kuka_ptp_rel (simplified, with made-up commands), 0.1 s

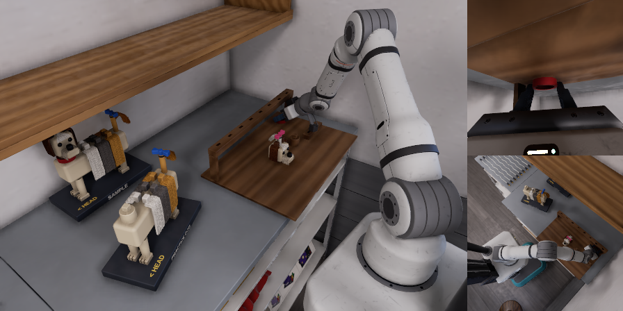R joints 39 50 96 111 27 44, 673 -371 29, 75 -7 -65, 9 100 0, 45. Torso joints 484. Base. Camera -21 564 699, 58 -56 -60, -71 -71 -2

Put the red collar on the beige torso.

PTP_REL {A1 0.07, A2 -1.40, A3 1.64, A4 -1.03, A5 0.35, A6 0.15}
GRIP(35.1)
